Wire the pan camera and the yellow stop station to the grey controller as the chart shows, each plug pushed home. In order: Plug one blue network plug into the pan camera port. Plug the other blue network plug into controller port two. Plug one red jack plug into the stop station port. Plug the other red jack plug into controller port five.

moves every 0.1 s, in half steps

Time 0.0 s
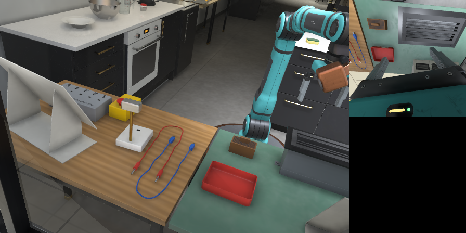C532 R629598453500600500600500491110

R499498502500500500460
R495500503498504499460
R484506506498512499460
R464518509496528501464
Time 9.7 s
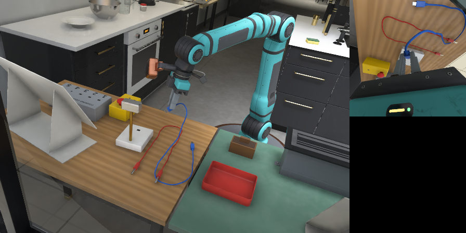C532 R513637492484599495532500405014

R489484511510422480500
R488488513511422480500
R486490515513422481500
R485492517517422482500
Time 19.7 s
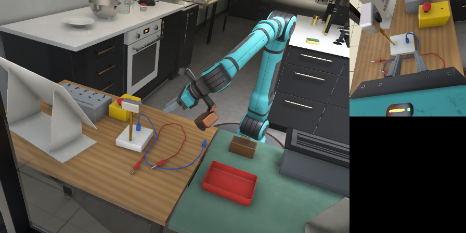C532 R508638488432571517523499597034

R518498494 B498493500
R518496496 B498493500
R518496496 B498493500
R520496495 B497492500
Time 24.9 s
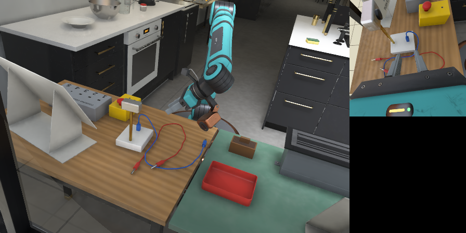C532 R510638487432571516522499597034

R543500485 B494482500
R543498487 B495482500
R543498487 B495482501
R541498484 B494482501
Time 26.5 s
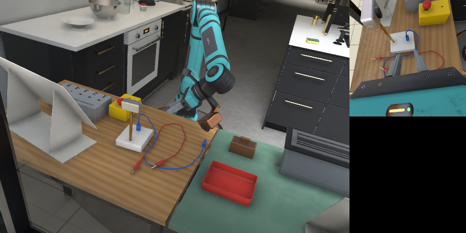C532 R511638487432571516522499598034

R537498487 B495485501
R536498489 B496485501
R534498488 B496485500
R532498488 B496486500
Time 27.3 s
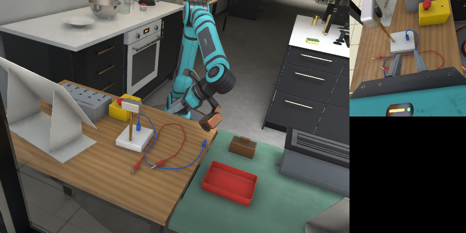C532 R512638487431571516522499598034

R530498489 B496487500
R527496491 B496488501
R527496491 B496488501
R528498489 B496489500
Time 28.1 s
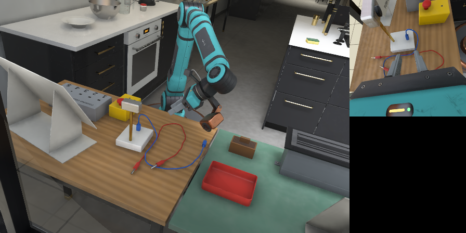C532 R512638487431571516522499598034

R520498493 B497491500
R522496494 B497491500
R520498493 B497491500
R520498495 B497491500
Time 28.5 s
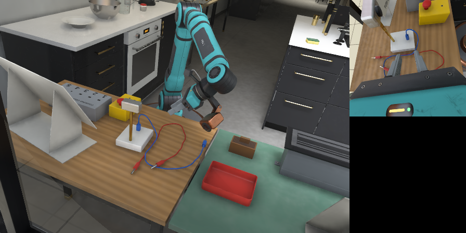C532 R513638487431571516522499598034

R518498494 B498492500
R518498496 B498493501
R516498496 B498493501
R516498496 B498493500
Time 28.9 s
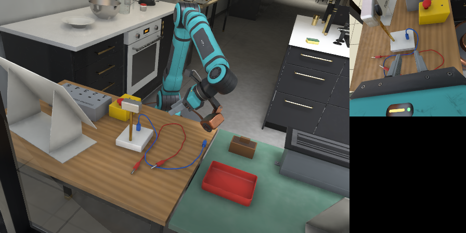C532 R513638486431571516522499598034

R514496495 B498493500
R514498495 B498494500
R511498497 B498495500
R511498499 B498496500
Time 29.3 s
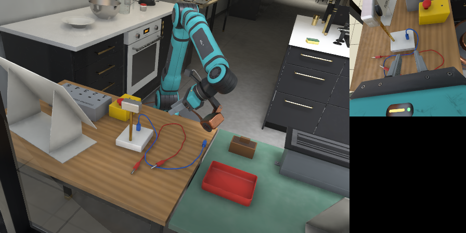C532 R513638486431571516522499598034

R509498498 B499496500
R509498498 B499496500
R507498498 B499496500
R506498500 B499497500
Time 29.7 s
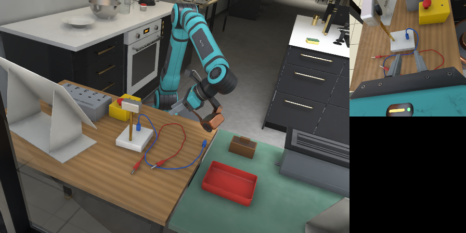C532 R513638486431571516522499598034

R504496501 B499498500
R502498501 B499498500
R502496501
hold
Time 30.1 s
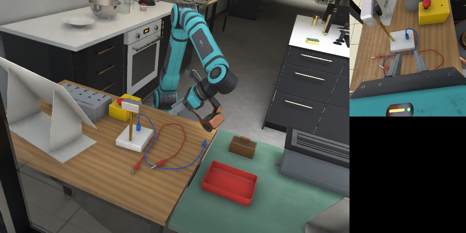C532 R513638487431571516522499598034

hold
R499498502
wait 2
R504498501499496496506
R511502499497490487500
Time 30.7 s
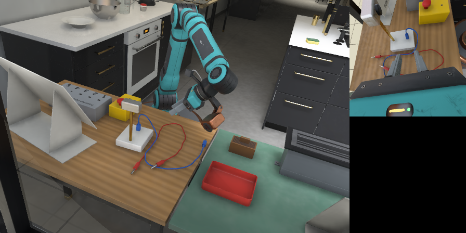C532 R514638486432571515521499598035

R524504496496478474500
R535508493495470464500
R548510490496460453500
R558510491498456446500
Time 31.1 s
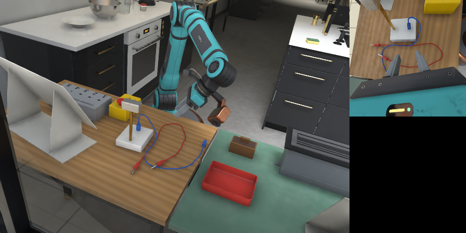C532 R519639485444583505506499600040

R565510488503452441500
R567508489508452440500
R567508489512452439500
R567508491514452440500
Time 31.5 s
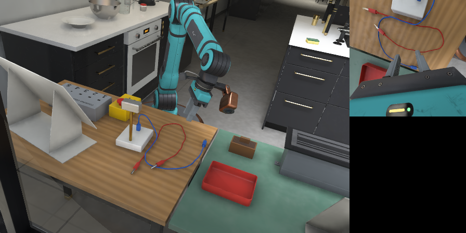C532 R530642483474597496478498598040

R566510493518454439500
R564514494522454440500
R559522495527454443500
R552530497531454446500
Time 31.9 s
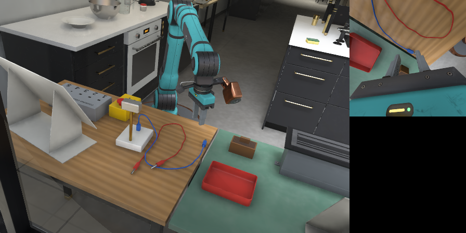C532 R541644481508600505453499588040

R545544502536454450500
R536556503538454450500
R527570507539456454500
R518576509537460462500
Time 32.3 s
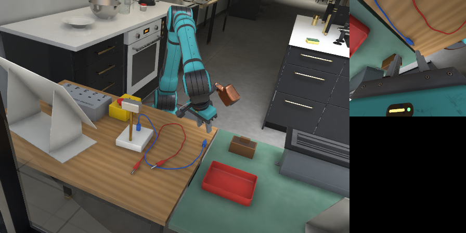C532 R548653481530591530431500572040

R511572511530468473500
R507560512524478481500
R503540511513488489500
R500522508
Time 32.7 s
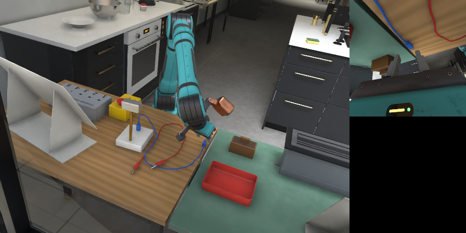C532 R549663483536581546421500561040

R499508504502498499500
R499502504
R499500502
hold
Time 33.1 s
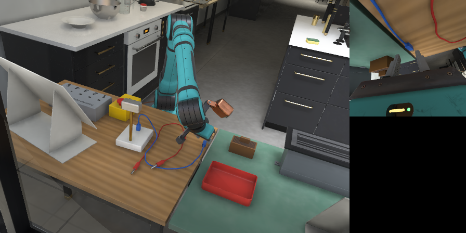C532 R550665483536580549420500560040

hold
hold
hold
R498498501
R496498501
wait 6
R500500506501498498500
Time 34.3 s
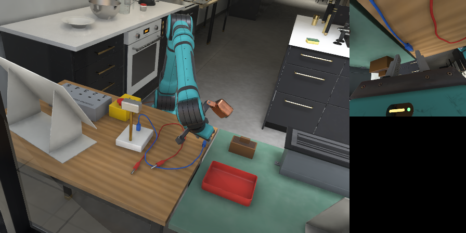C532 R549665483536580549420500560040

R503506511503496497500
R506514518508494494500
R510522525510492492500
R511528528513490491500
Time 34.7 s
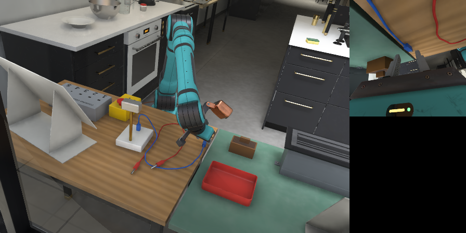C532 R550667485537578551419500558040

R511530528512490493500
R507530520510492494500
R505526514
R502516507503498497500
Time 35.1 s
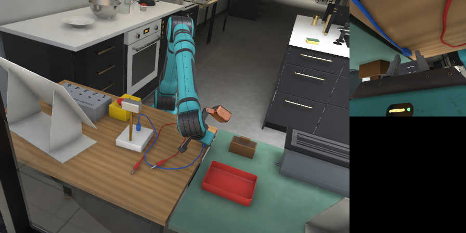C532 R552673489537573558416500554040

R501510504
hold
hold
hold
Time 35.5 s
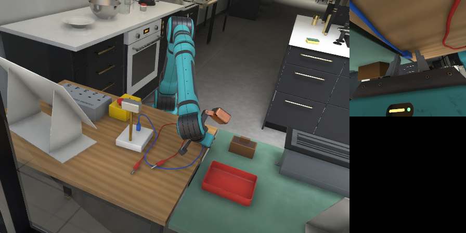C532 R552675489538572559416500554040

R498498501500500500460
hold
hold
hold
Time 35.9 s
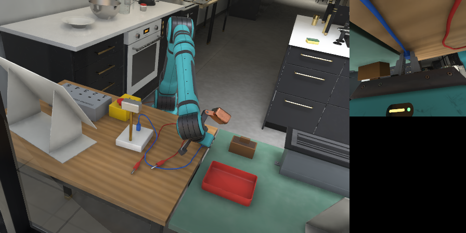C532 R552675489537572559416500554014

R499490502
R499476502
R499462502
R499454502
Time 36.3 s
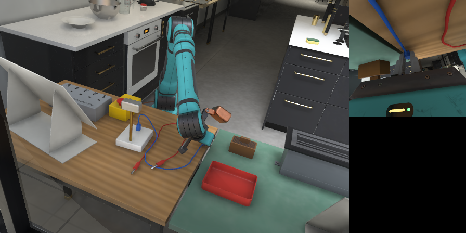C532 R552672489537572559416500554014

R499460502
R499474502
hold
hold
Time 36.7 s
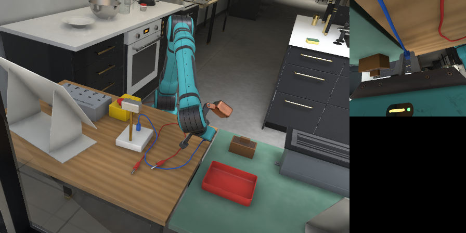C532 R552668489537572559416500554014

hold
R496484499498502501500
R492468498493506504500
R483440495485514509500
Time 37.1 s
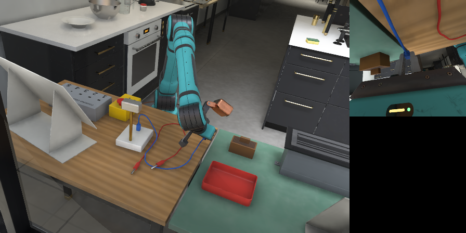C532 R551665489537573557417500555014

R475418493480522513500
R460400496474528520500
R446390500471534523500
R430392508468536527500
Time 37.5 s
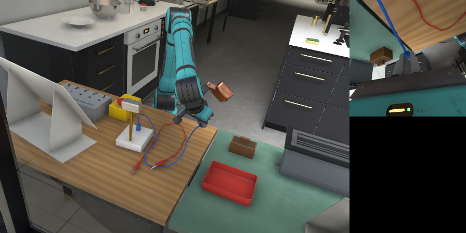C532 R546651488537583543425499566014

R415398517470538529500
R404412526471536532500
R393424536472538534500
R385438544474536535500
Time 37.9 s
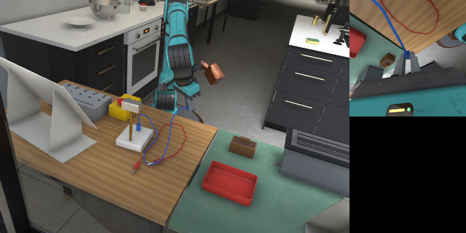C532 R529635492526595518443500582014

R379446549476536535500
R376458554480534536500
R374468555482534537500
R370478561484532537500
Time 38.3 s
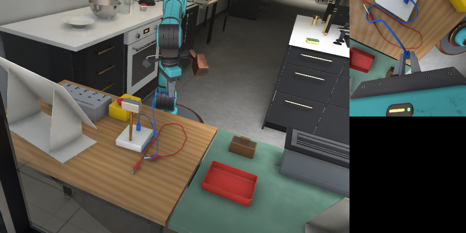C532 R508628501509600503461500592014

R370486561486532536500
R370492563488532536500
R370498563490532537500
R367502564493532535500
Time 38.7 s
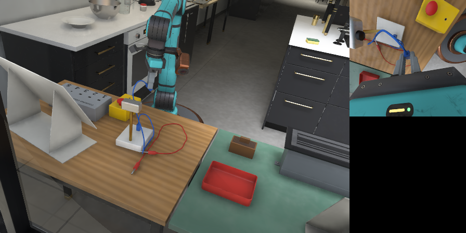C532 R487627511489599497479501598014

R367508564495530536500
R368514562497530536500
R368516562499530537500
R368520560499532537500
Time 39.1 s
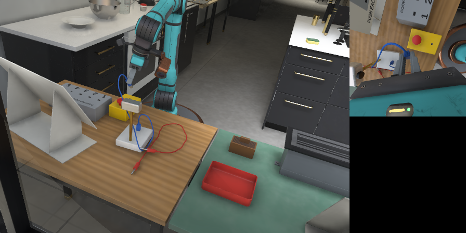C532 R465629522469595499497500600014

R368524560500532537500
R369528558502532538500
R370532554504532538500
R369536550506534541500
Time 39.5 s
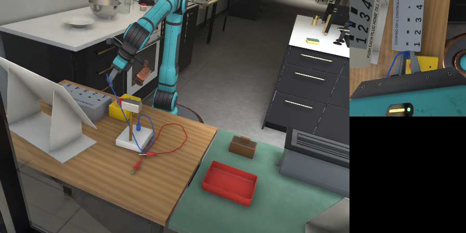C532 R446633530453588506513500599014

R372538547508534541500
R382540539509532537500
R401540532510528532500
R428540522508522523500
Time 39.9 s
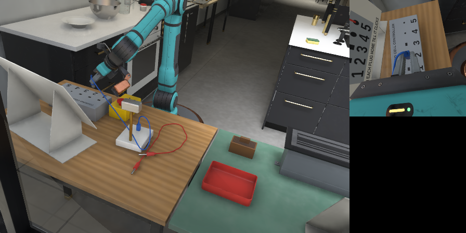C532 R426640537438576520531501595014

R455536515506514516500
R477530510
R492522506
R499514504
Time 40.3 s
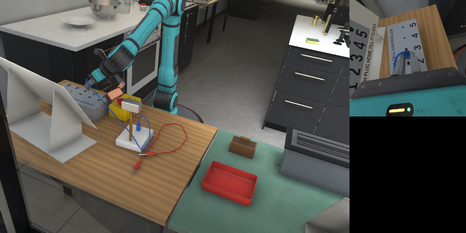C532 R420646538434571526537500593014

R501508502
hold
hold
hold
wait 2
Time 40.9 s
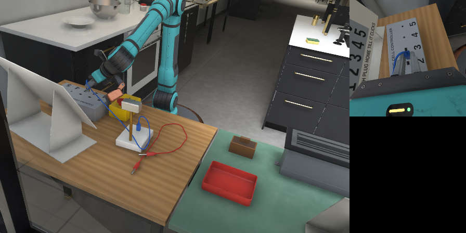C532 R420647538434571526537500593014

hold
R502502501
R503504497499502502500
R506508491
R509512488501502502500
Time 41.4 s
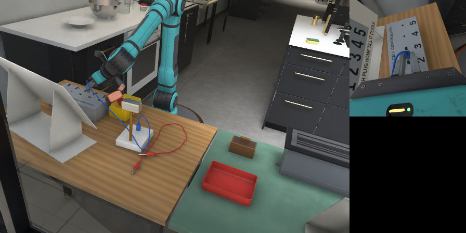C532 R420648538434570526537501593014

R510516486501502502500
R509518488
R506516493
R505514497
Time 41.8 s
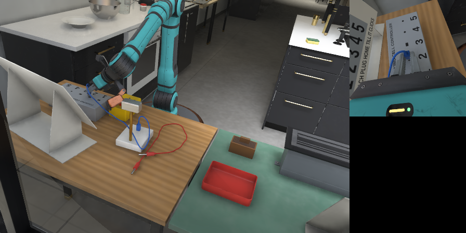C532 R421651535433569527538500592014

R502514501
R502514501
R500510500
R499508502
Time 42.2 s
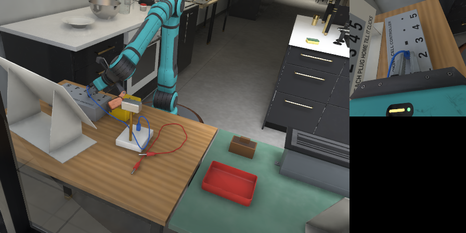C532 R422653535433569527538500592014

hold
hold
hold
R499504502
R499506502
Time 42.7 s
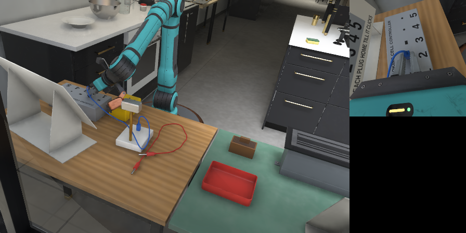C532 R422654535433569527538500593014

R499512502
R499516502
R499520502
R499524502
